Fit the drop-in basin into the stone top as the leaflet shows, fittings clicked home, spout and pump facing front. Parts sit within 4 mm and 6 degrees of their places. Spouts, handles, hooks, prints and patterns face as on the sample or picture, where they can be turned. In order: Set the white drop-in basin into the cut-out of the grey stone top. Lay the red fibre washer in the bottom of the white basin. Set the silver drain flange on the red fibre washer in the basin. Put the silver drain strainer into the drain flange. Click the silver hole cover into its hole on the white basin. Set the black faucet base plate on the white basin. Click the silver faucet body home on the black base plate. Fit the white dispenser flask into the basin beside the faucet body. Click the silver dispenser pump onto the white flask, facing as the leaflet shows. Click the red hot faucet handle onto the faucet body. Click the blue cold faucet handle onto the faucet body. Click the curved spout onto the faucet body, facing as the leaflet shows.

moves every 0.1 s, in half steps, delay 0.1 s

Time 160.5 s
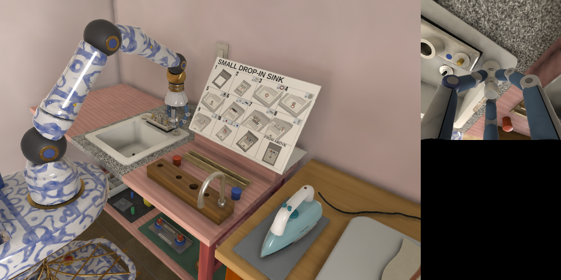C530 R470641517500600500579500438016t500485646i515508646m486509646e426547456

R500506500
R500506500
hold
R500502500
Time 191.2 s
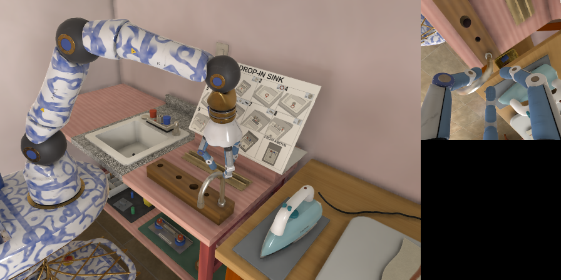C530 R512609400510599511597493475033t500475646i522512646m478512647e428541415

hold
hold
hold
R500516503501498498500
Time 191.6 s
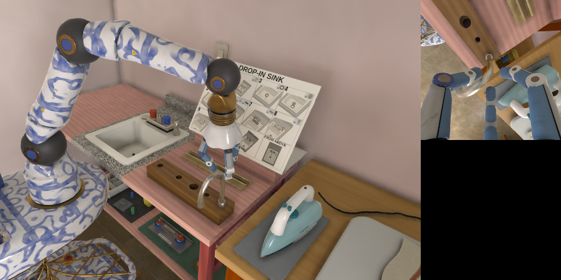C530 R512610401510599511597493475033t500475646i522512646m478512647e428541415

R502532504501496498500
R503542505500494500500
R503546505
R503546505500498500500
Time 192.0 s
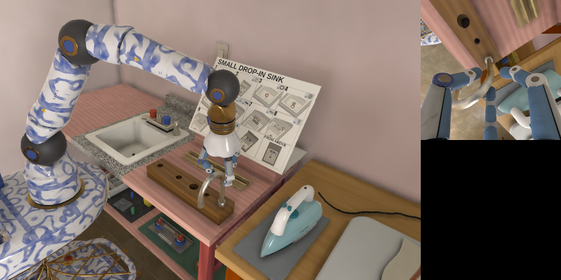C530 R513618402510599512597493478033t500475646i522512646m478512647e429541415

R502546504
R500540503
R502530501
R500514500
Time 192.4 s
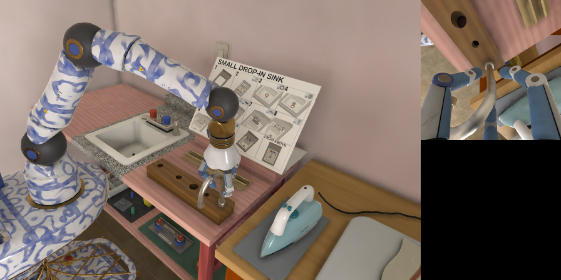C530 R513626402510599512597493479033t500475646i522512646m478512647e431543415

R500504500
hold
Rt500502500i498499500m503499500
Rt500504500i496498500m505498500
Rt500504500i496498500m505497500
Rt500504500i496498500m505497500
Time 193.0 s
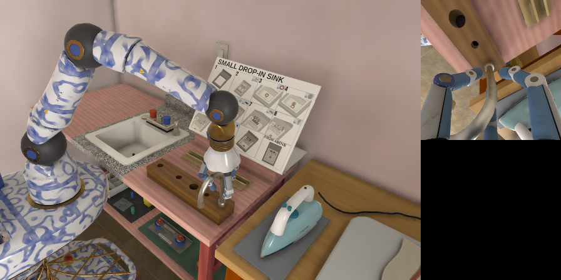C530 R513628402510599512597493479030t500477646i520512646m481511647e432543415

Rt500504500i496498500m505497500
Rt500504500i496498500m505497499
Rt500504500i496497500m505497499
Rt500504500i496497500m505497500
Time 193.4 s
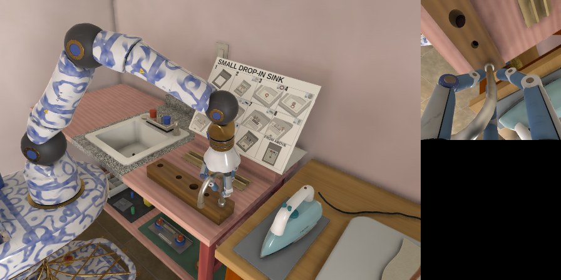C530 R513628402510599512597493479018t500482646i515509647m486508647e432543415

Rt500504500i496497500
Rt500502500i496498500m500501500
Ri498499499m503499498
Rt500509495i488493493m514492492
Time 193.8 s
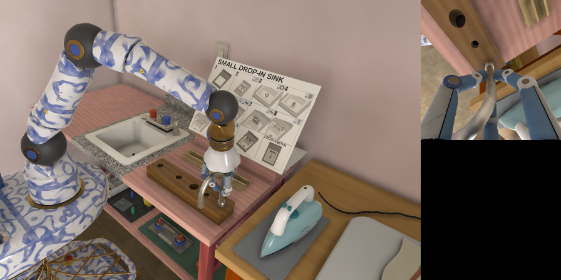C530 R513628402510599512597493479011t500485647i512507647m489506647e432543415

Rt500516491i481489486m522487485
Rt500516491i480489486
Ri481489487
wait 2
R500478500
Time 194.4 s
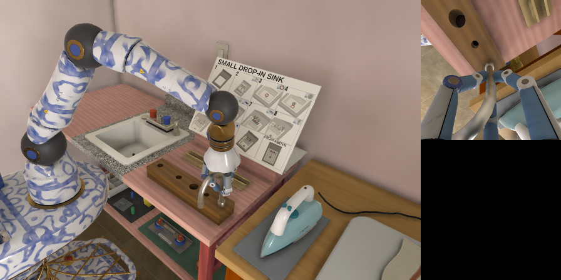C530 R513628402510599512597493479008t500487646i510506646m491506646e432543415

R500454503
R493436515498500499500
R485432532497500497500t500517491i480489486m521487485
R469444561495500493500t500519489i478487484m524485482
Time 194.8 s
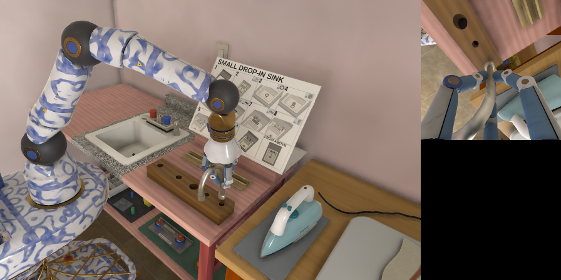C530 R513620403510599512597492479008t500487646i510506645m491506646e429541416

R458462583492500491500t500521487i476486482m526484479
R453474594493500489500t500522486m527484478
R454480597495502488500
R451486597498502487500
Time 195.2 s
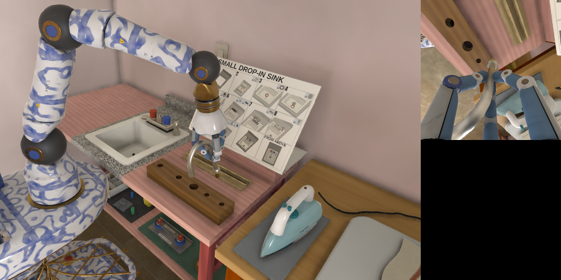C530 R505611419517598507597485479007t500487646i509506645m490505646e415535422

R451490597499500489500
R451492597502500491500
R454492597505500491500
R454494597507498492500
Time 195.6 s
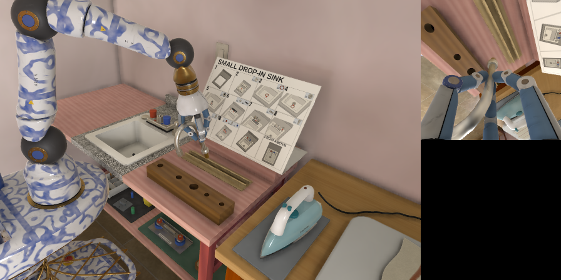C530 R495609440526596506595476478007t500487646i509506645m490505646e400531425

R452496596508498497500
R452498596510498501500
R455498596509498502500
R454498597509498505500
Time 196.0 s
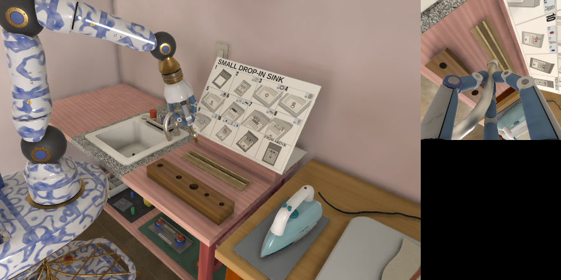C530 R486608459530595511594473478007t500487646i509506645m490505646e392530425

R454498597508498509500
R455500596505498512500
R456500597503500515500
R455500599500500516500
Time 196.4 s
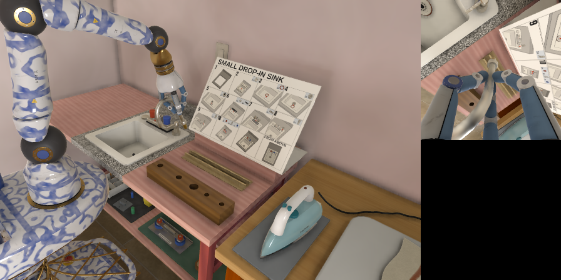C530 R475608483525595517595479478007t500487646i509506645m490505646e394530427

R455500599497498516500
R455502599493498518500
R455504599491500516500
R457506600490500515500e561528560
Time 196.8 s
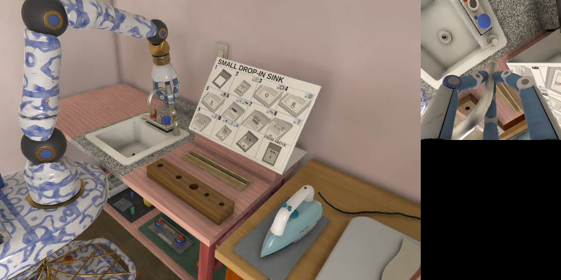C530 R464609504513598514597490478007t500487646i509506645m490505646e403533435

R456506597488500514500e561534568
R460510590490500512500i477485483m527483478
R464516579491498508500
R474526554
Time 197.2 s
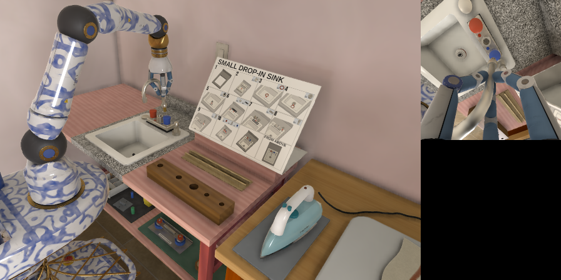C530 R455610524503600505598498479007t500487646i509506645m490505646e415539449

R485530530499500502500
R494518510
R500506503
hold
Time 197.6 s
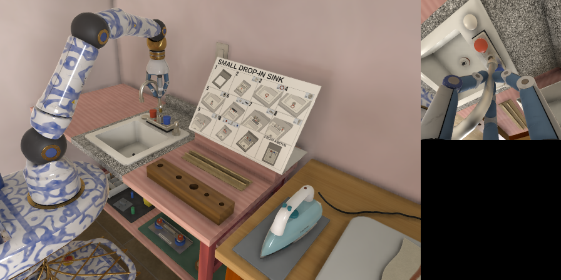C530 R451616532501600502598500479007t500487646i510505645m490505646e418544457

hold
R500500500499500502500
R500504500495500506500
R503508500492502509500
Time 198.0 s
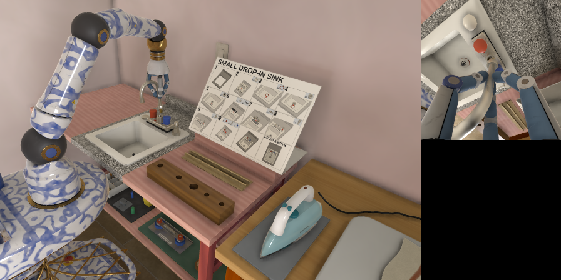C530 R451616532501600503598500479007t500487646i510506645m490505646e418544457

R504510501490502512500
R504508501491502511500
R503510500493502508500
R501508498
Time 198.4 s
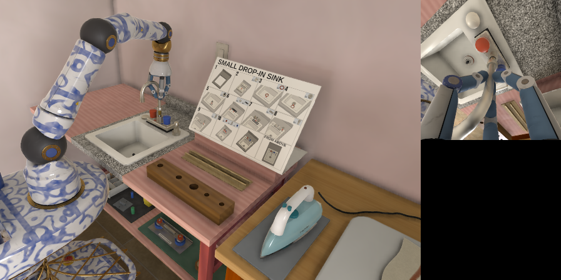C530 R451618532493600496597506478007t500487646i510506645m490505646e422548461

R500508500t499523486i478485483
R500508500
R500510500
R500508500
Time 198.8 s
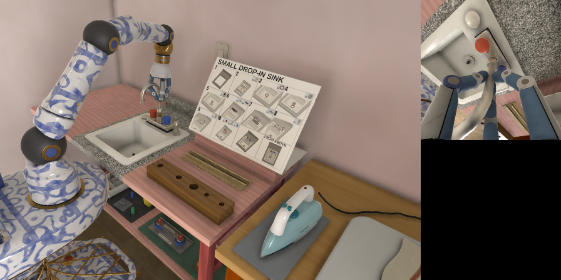C530 R451620532492600495597507477007t500487646i510505645m490505646e423549462

R500504500
hold
hold
R498510499
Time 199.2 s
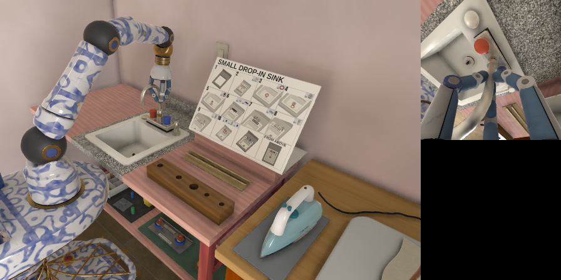C530 R452622532492600495597507477007t500487646i510505645m491505646e423549462

R498522499
R501522498
R500516500
R500514500
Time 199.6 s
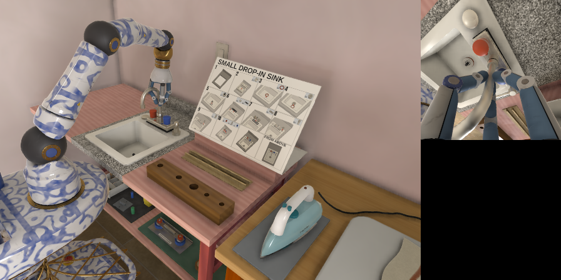C530 R451625532492600495597507477007t500487646i510505645m491505646e424549462

R500520500
R500520500t499523486i478485485m527482478
Rt500521487i475486481m528485478
hold
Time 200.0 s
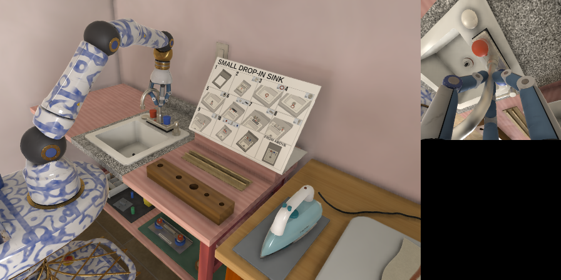C530 R451626532492600495597507477007t500487645i509505644m491505646e424549463

hold
R500508500
R500502500t500517491i481489487m522488485
R500502500500500500500t500506497i493496496m508496496
Rt500499500i499500500m499500500
Rt500499500i501500500m499500500
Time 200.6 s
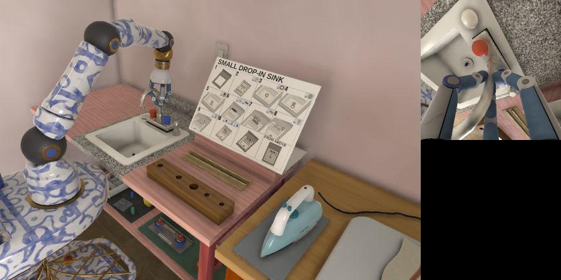C530 R451626532492600495597507477007t500487646i509506644m490505646e423549462

Rt500499500i501501500m499501500
Rt500498500i502501500m499501500
Rt500494499i505503500m494504499
Rt500492500i508505501m491506500
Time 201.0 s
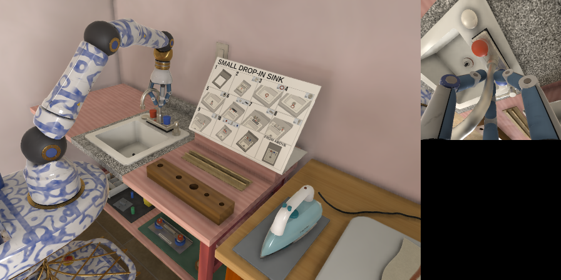C530 R452626532492600495597507477014t500483646i512507645m488507646e424549462

Rt500495500i507504501m493504500
Rt500498501
Ri502501501
hold
hold
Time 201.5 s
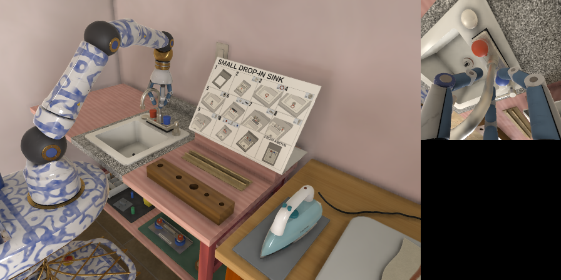C530 R451626532492600495597507477030t500477646i520511646m480511646e424549462

R500478500t500497500i503502500m497502500
R500454500
R500434500t500493500i506503500m494504500
R498422499
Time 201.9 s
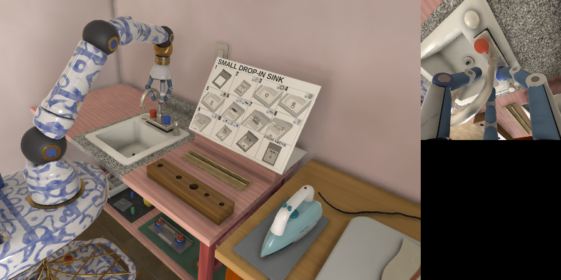C530 R451620532492600495597507477035t500474647i522513646m478513646e423549462

R495414493501500498500
R489414485507500495500
R475426465513500490500
R460444445520500486500
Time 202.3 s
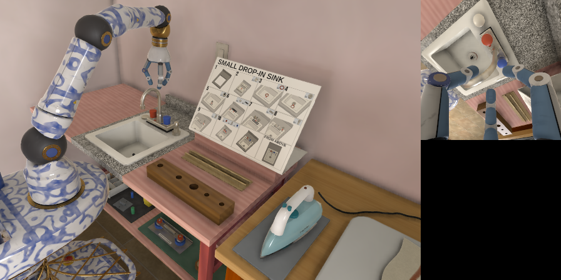C530 R450602530495600499597505477045t500469647i526515647m474515646e419545459

R449460430524500484500
R447474426523500483500
R447482426520502486500
R449488427519502487500
